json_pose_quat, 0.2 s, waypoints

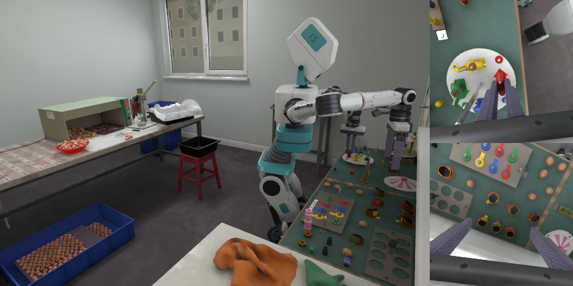R 440 -363 1002, 0 0 -100, 4 100 0, 128. L 367 197 824, 0 0 -100, -96 29 0, 15. Base. Camera 114 -1532 1448, -33 89 -33, 94 33 -4
{"right": {"position": [0.440, -0.363, 1.002], "rotation": [0.000, -0.018, -1.000, 0.001], "gripper": 0.128}, "left": {"position": [0.367, 0.197, 0.824], "rotation": [0.000, -0.596, 0.803, 0.002], "gripper": 0.015}, "base": [0.000, 0.000, 0.000]}

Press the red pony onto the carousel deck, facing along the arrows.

{"right": {"rotation": [-0.001, -0.018, -1.000, 0.002]}, "left": {"position": [0.367, 0.197, 0.815], "gripper": 0.000}}
